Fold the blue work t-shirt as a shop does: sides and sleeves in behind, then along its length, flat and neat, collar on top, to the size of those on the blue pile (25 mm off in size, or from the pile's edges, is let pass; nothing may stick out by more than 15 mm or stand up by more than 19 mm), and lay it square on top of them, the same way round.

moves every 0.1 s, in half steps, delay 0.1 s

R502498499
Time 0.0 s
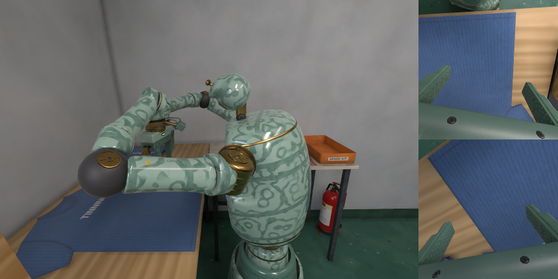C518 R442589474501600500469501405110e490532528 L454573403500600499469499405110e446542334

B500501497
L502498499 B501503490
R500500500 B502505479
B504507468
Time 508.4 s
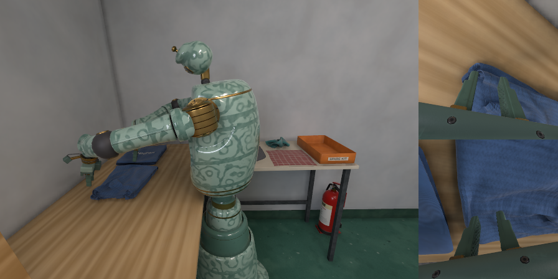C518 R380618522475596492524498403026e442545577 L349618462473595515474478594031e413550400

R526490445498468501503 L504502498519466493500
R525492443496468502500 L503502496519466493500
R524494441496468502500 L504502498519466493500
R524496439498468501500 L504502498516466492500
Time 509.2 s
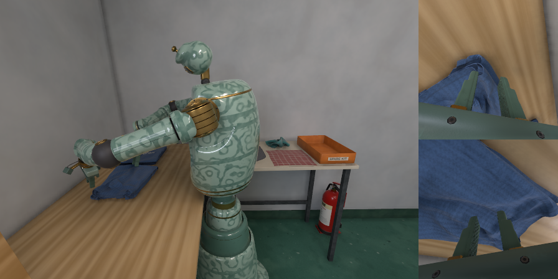C518 R390616499479595478565497424030e438547572 L350619461474593527430463562031e415556395

R515502446500464509500 L504504498515468490500
R515506446501462511500e483506475 L504506500514470488500
R515510446501462511500 L503506501514468488500
R515512444501462511500 L504508500514468488503
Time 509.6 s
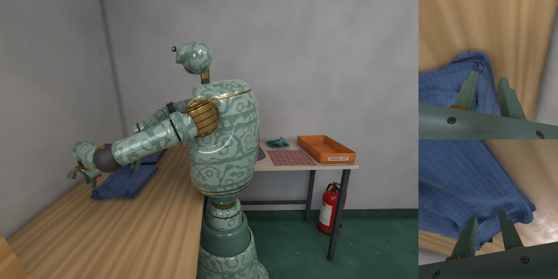C518 R393617487479594473583502444032e435549567 L351620461475592530415464539031e416559393

R514514442501462511500 L504508498514468488500
R514516442501462511503 L504510498514468488500
R512518443501464511500 L504510498514468488500
R509518446501466511500 L504508500514470488500
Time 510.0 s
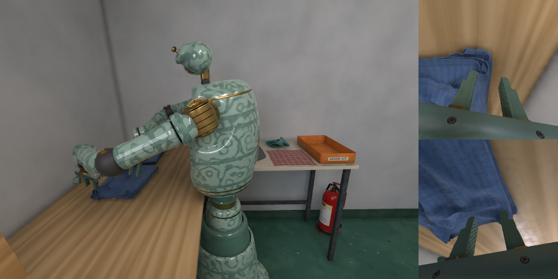C518 R396620475480593468594509468035e432553560 L351622461475591534406469514034e417562392

R507516452501470511500 L504508500511474490500
R506512463500476509500 L504506498508480494500
R507508474500484504500 L503504501506486495500
R504504485499490503500 L502502499
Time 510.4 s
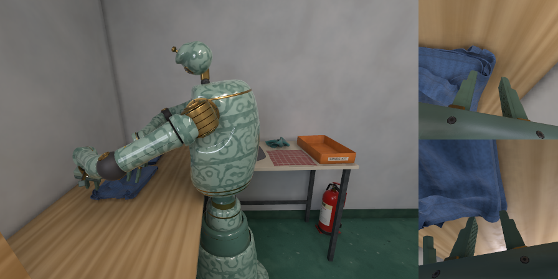C518 R397624466481591464598516488035e430556553 L352624461475590536403475496034e419565391

L501500502502498499500
R500500500
hold
L502498499
hold
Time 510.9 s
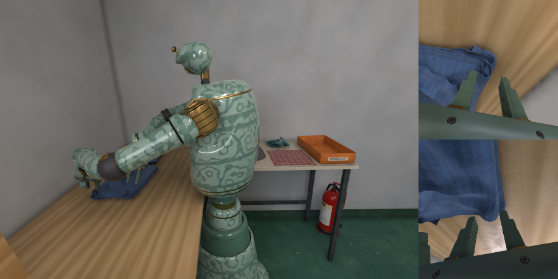C518 R397624465481591463598516491035e429557552 L352624461475590537403476493034e419565391

hold
R497512495 L501512506
R495524489500500500504 L501524511
R493530486 L500532513
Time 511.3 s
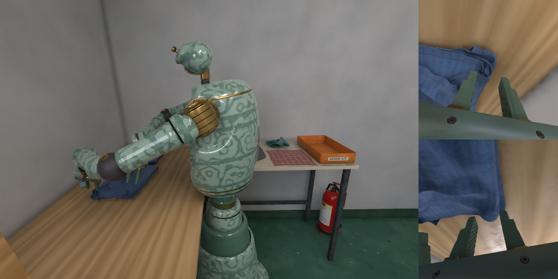C518 R397625464481591463598516491035e429558552 L352625461475590537403476493034e419566391

R492528484 L500532513
R491528487 L501530515
R494528487 L500526513
R496518491 L501518506
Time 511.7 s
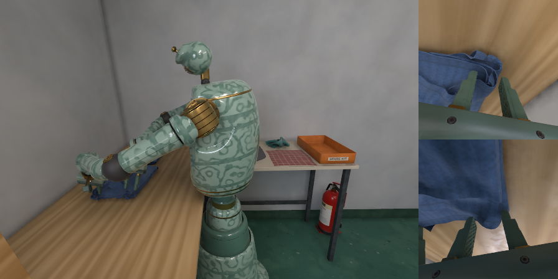C518 R395631461482591463598516491039e429562547 L352632464475590537403476494034e420569396

hold
hold
hold
L501498502
hold
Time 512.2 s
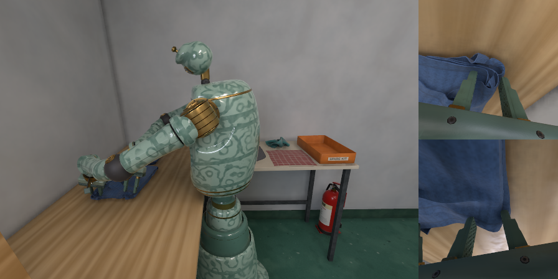C518 R394634460482591463598516491039e429563546 L352634465475590537403476493034e420570398

hold
R503498501500500500491 L500498500500500500495
hold
R504500500500500500495 L498500501500500500493
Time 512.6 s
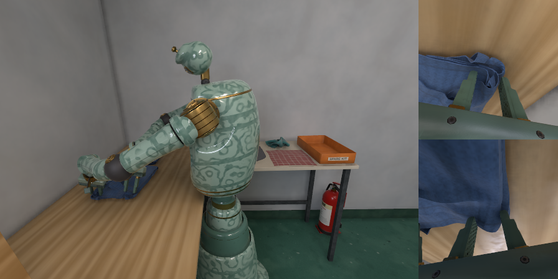C518 R395634460482591463598516491029e430563546 L352634465475590537403476493033e420569398

R504500500 L497500499
R506500499500500500496 L497500499500500500494
hold
R506500499500500500495 L498498501500500500496
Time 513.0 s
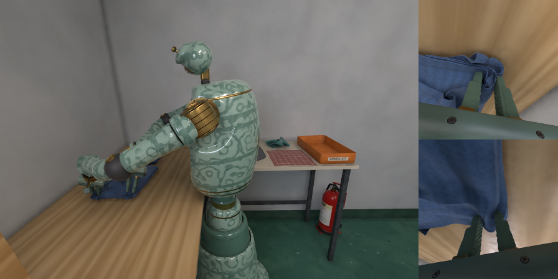C518 R395634460482591463598516491021e430563546 L351634465475590537403476494020e420569399

L497498499
R507500501500500500496 L497500499500500500495
L497500499
R506500499500500500494 L498500501500500500495
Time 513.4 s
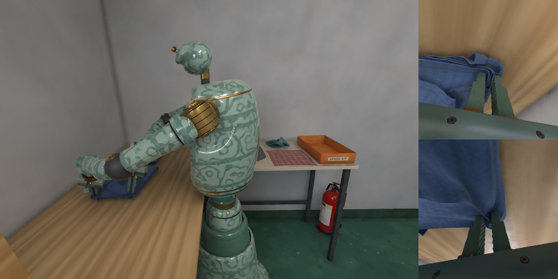C518 R396634460482591463598516491012e430563546 L351634465475590537403476494011e420569399

R504500500500500500494 L498498501500500500495
R506500499 L498498501
R506500499
R507500501 L498500501
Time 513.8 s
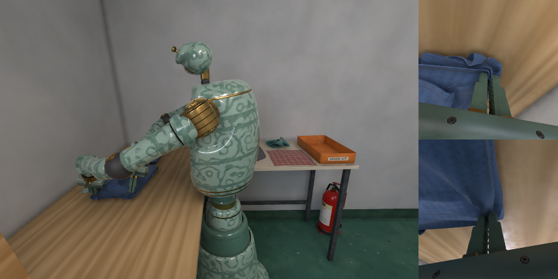C518 R397634460481591463598516491004e430563546 L350634465476590537403476494005e420569400

L497500499500500500490
R504500500 L496500500
hold
hold
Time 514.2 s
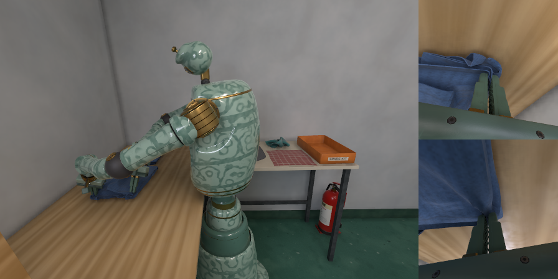C518 R398634460481591463598516491004e430564547 L350634465476590537403477494005e419569401

hold
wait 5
R504494500 L499494498
R504488500 L497488499
R506486499 L495484498
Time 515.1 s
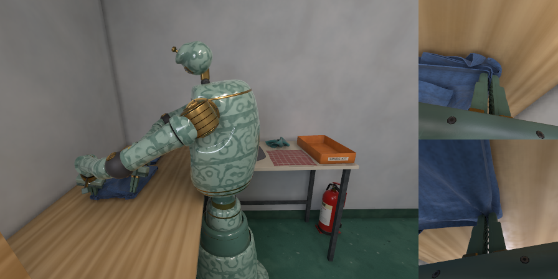C518 R398634460481591463598516491004e430563547 L349634465476590537403476494005e419569401

R510488497 L492486497
R513490496 L487488495
R514494497 L484492495
R513496498 L485496496
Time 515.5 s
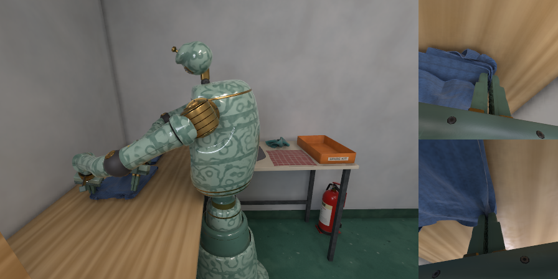C518 R400631460482591463598516491003e430562547 L347631464476590537403476494005e418567401

R513498498 L487498497
L493498499501498502500
R504500498
hold
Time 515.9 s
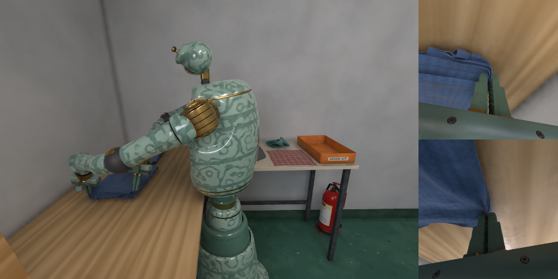C518 R402631459482591463598516491003e430562548 L345631464475590537403476493005e418566404

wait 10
L500498500
hold
hold
hold
hold
R503508501502498495500 L499508498498498505500
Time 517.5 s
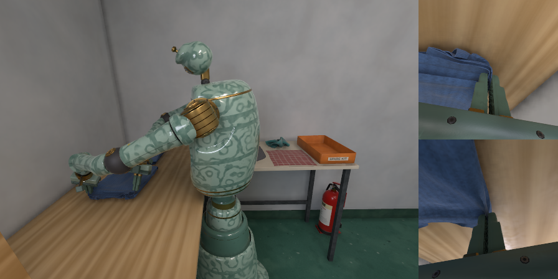C518 R402631459482591463598516491003e430563548 L345631464475589537403476493005e418566404

R500516500501496488500 L499516498499496512500
R500518500499494485500 L501520497501494515500
R500514500499494485510 L502514499501494515510
R506508499499496489500 L498506501501496511509
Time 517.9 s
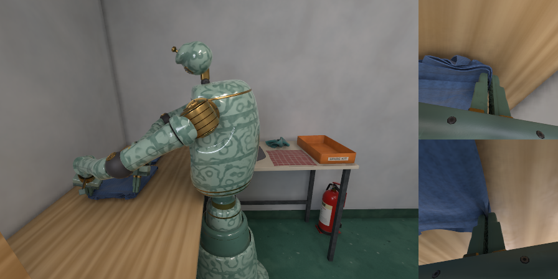C518 R402634459490592463599508494003e430563546 L345634464467587536406468490007e419569401

R513504498500498496514 L492502502500498504503
R518502500 L483500502
R522502500 L477498503
R522500500e501496506 L476498501
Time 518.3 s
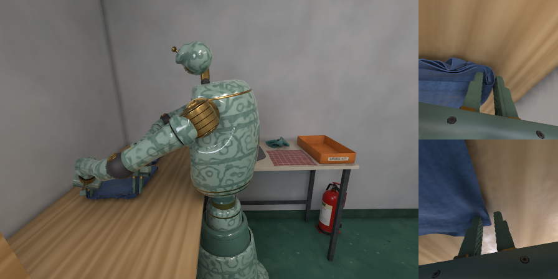C518 R405635459494593463600505495019e430564546 L342635464464586536407466489018e420570402

R521496501500500500504e498492505 L479496499500500500504
R513478503 L487480497
R506460504500500500504 L497464495501500502504
R496446506 L508448489
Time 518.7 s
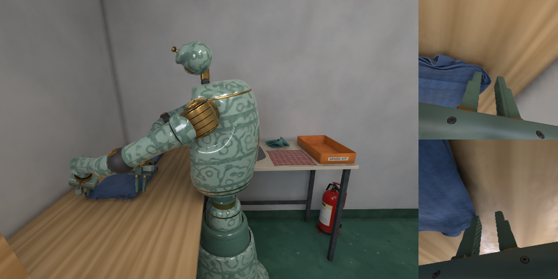C518 R408632459494593463600505495027e430562547 L338632464464586536407466489026e419567407

R491446509 L518446487
R492464506 L515464490
L507486496
R500498500
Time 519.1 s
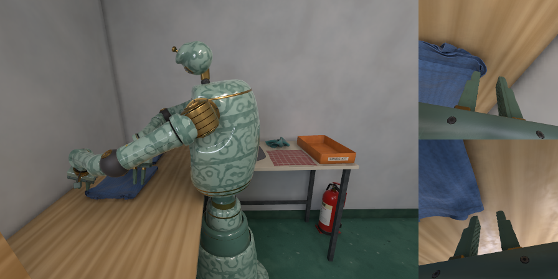C518 R407624461494593463600505495027e428556550 L341624461463586536407465489026e418565397

hold
hold
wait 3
R502498499500504500500 L503498501498504501500
R502496499502510499503 L503496501495508503503
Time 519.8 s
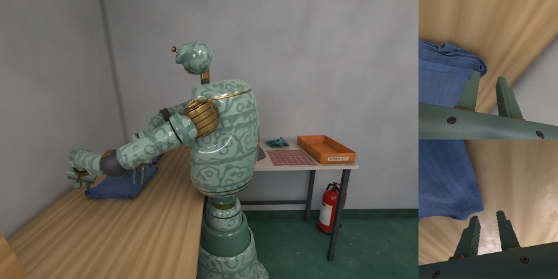C518 R406624461494593463600505495027e428556550 L341624461463586536407465489026e418565397

R499494498505516497500 L502494499491514504500
R498494496506522495500 L504492498489520505500
R497492495508528494500 L504492498487526506500
R497492495510532493505 L506492499486530507505
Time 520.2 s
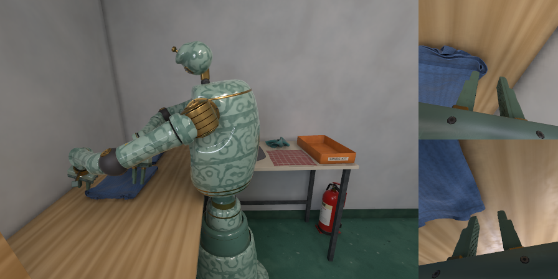C518 R406623460492594466599503484030e427555548 L341623461464587535407462500029e417564397

R497492495509536491500 L506492499484534508500
R497492495509536491500 L508492498482534509503
R498494496510536493500 L507494496482534509500
R497494495510534493505 L508494498483532506500
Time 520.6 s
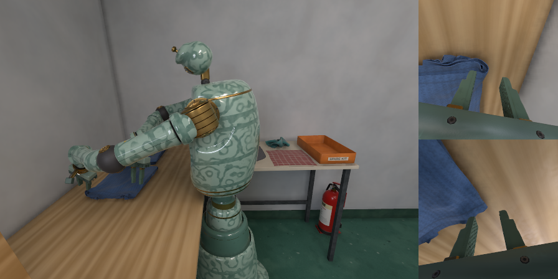C518 R406621459491596475592499461035e425551542 L342621461467588533413458525037e416561397

R497496495509534491500 L508496498483532506500
R496496496509536491500 L506496499484532508505
R496498496510536493500 L508498498482534509500
R496498493510534493505 L510498497484534508503
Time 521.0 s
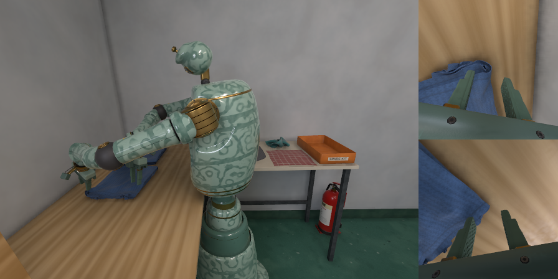C518 R405621458491598484579497439040e423548536 L344621461469590530424458550042e415558397

R496498496509534496500 L511498499486534507500
R496500496509536500503 L511500499485534505503
R496502496508536503500 L511502499485534505500
R495502494509536505503 L511502499485534505500
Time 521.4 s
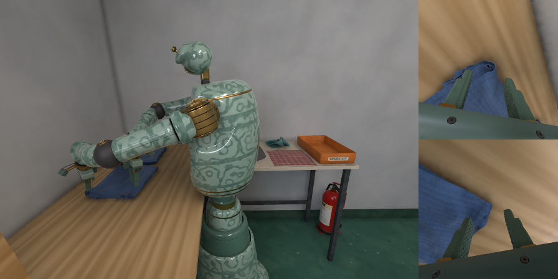C518 R404621457491599493561500421048e421545529 L346621460471592527442461571048e415556397

R495504494509536505500 L513504498485534505500
R495506494508536503500 L513504498487534504505
R494506496508536503500 L513508498487534504500
R494508496510536502505 L513508498485534505503
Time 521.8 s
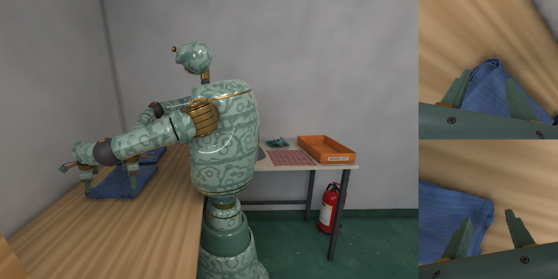C518 R402622456489599502538506408051e421543522 L348622460474594524463468587053e414555397

R493508495510536502500 L515510499485536505500
R493510495508536503500 L514508497487534504500
R494510496508532503500 L513508498488530504500
R496508496506526504500 L511508499488524504500
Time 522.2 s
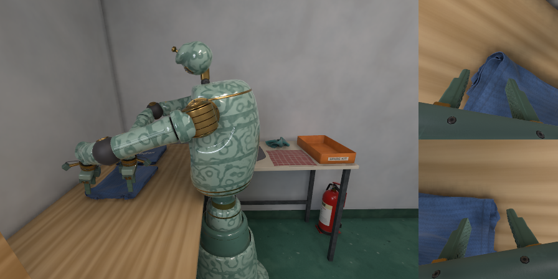C518 R401624455489599512512513402056e422542514 L350624459475595520488476596056e414554397

R496506497505518502500 L509506500492518502500
R499502498503512501503 L506504499495512503503
L504502500498506501500
R500500500
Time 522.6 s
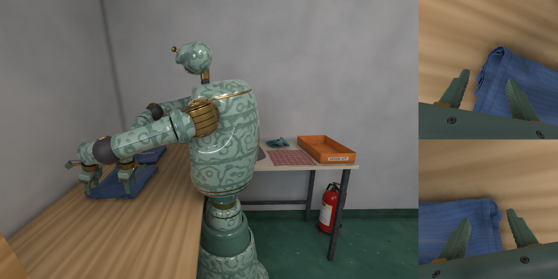C518 R400626455490598517498517402058e423543510 L352625459476595518502482598058e414554398

hold
hold
hold
hold
R499512503498500501500 L498512501497500499500
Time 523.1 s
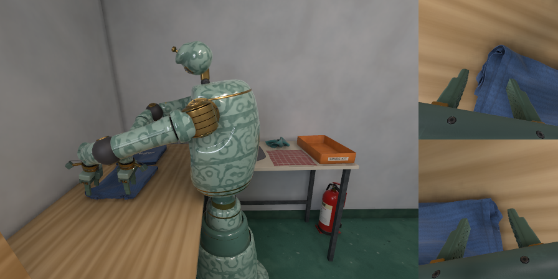C518 R400626455490598517497517402059e423543509 L352626459476595518503482598059e414554398

R497526504496500500497 L496526502496500500497
R498534505496500500500 L496532504494500501500
R498532505496500500500 L495530503
R499532503496500500500 L496530502496500500500
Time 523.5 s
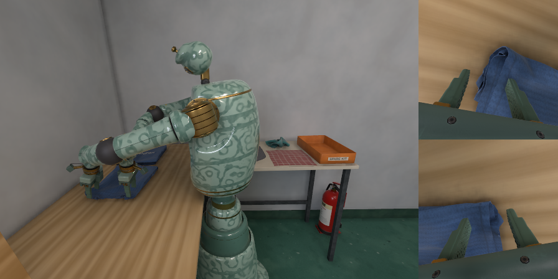C518 R399631455490598515497515401056e423546510 L351631460476596515503485599056e414556401

R497530504496500500500 L496530502496500500500
R499520503496500502500 L497518504
hold
hold
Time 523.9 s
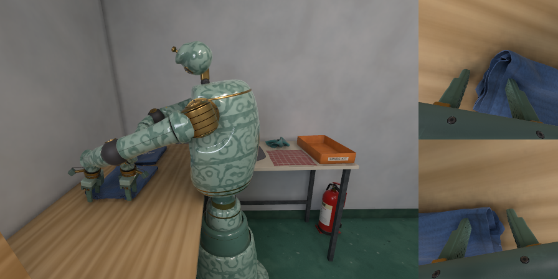C518 R399636456490599513497512401056e424550512 L351636460476596513503488599056e415559407

hold
R500498500
L500500500
hold
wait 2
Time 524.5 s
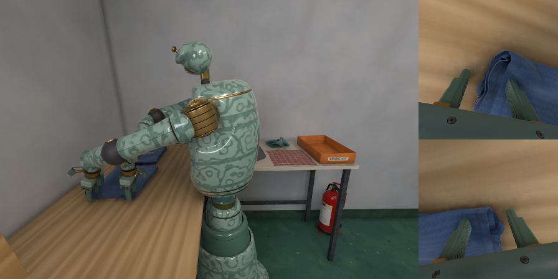C518 R399636456490599512497512401056e424550512 L351636460476596513503487599056e415559407

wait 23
R500502500 L502502499
R500506500 L500506500
hold
hold
hold
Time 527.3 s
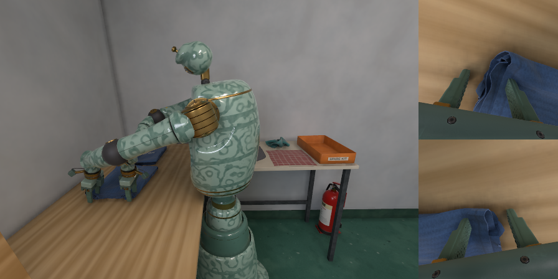C518 R399637456490599512497512401056e424551512 L351637460476596513503487599056e415560407

hold
R502500499
R502502499 L502502499
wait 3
R501502502
hold
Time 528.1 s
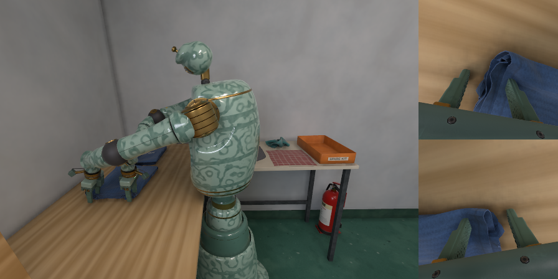C518 R399637456490599512497512401056e424551511 L351637460476596513503487599056e415560407

hold
R500500500
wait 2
R500500500500500500494 L500500500498500501493
L501500502
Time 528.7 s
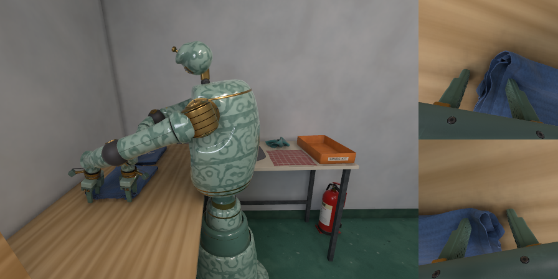C518 R399638456490599512497512401056e424551512 L351637460476596513503487599056e415560407

R501500502500500500493 L499502503500500500494
R502500504 L500502504
R500500504500500500494 L502502504500500500493
R500500504
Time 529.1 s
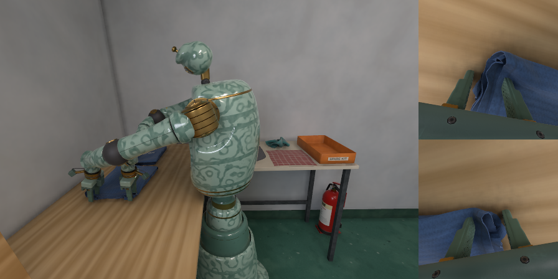C518 R399638456490599513497512401043e424551512 L351637461476596513503487599044e415560408

R502500504500500500494 L501502502498500501493
L500502504
R501500502
R499500503 L501504502
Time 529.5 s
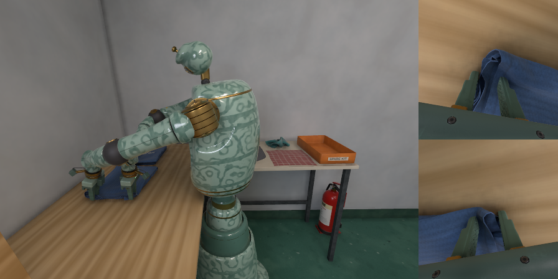C518 R399638457490599513497512401031e424551513 L351637461476596513503488599030e415560408

hold
hold
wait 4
R499500503
hold
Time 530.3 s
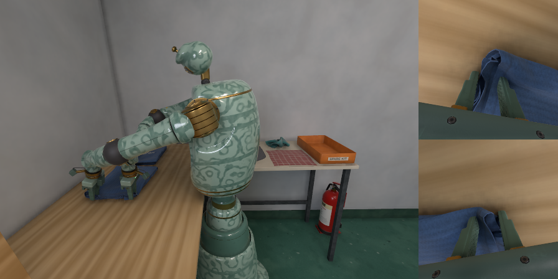C518 R399638457490599513497512401031e424551513 L351637462476596513503488599030e415560409

hold
R500500500
R500502500500500500493 L501504502500500500494
L501502502
R501502502500500500490 L502502504499500498490
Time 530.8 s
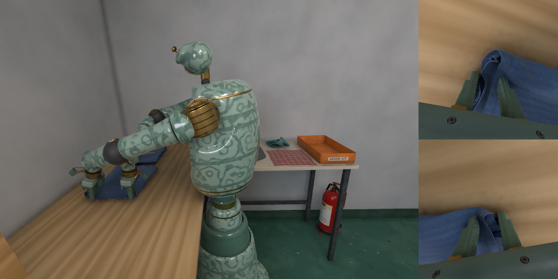C518 R399638458490599513497512401024e424551513 L351637462476596513503488599030e415560409

R502502504 L500502504
R500502504500500500492 L500502504500500500490
hold
R500500504500500500494 L501502502500500500490
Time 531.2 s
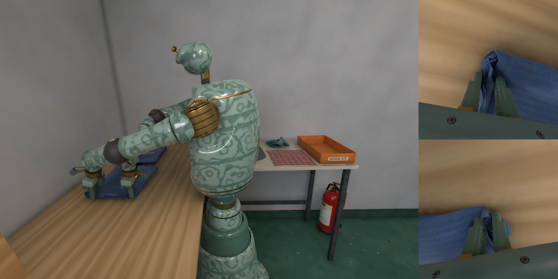C518 R399638458490599513497512401013e424551513 L351637462476596513503488599021e415560410

R500502504500500500494 L502502504500500500490
R500502504 L500504504500500500494
L501504502500500500494
hold
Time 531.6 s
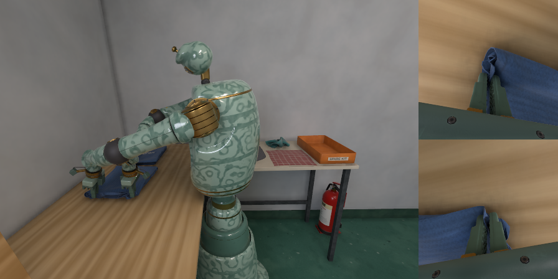C518 R399638459489599513497512401006e423551514 L351636463476596513503487599007e415560410

L500504500
hold
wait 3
R500492500 L500494500
R501480502497500499500 L501482502
